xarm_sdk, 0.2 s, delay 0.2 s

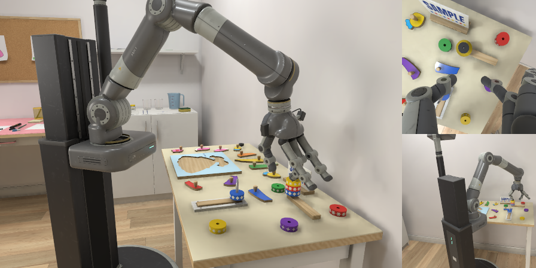R 651 -30 121, 10 13 -99, 75 -66 -1, 54, tips 0 -40 175, 30 121 160, 0 38 178, -30 121 160. Base. Camera 653 -795 396, -30 93 -23, 95 31 -1
arm.set_servo_cartesian([651.4, -30.4, 121.0, -179.5, -9.2, 48.9])
arm.set_gripper_position(302)
arm.move_thumb(0.0, -39.6, 175.3)
arm.move_index(30.3, 120.9, 160.4)
arm.move_middle(0.0, 37.7, 177.8)
arm.move_ring(-30.3, 120.8, 160.5)
base.move(0.0, 0.0, 0.0)

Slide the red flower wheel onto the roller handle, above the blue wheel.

arm.set_servo_cartesian([746.7, -22.7, 117.8, -180.2, -15.7, 40.1])
arm.set_gripper_position(304)
arm.move_thumb(0.0, -40.0, 175.3)
arm.move_index(30.3, 125.1, 156.3)
arm.move_middle(0.0, 37.9, 177.8)
arm.move_ring(-30.3, 125.1, 156.3)
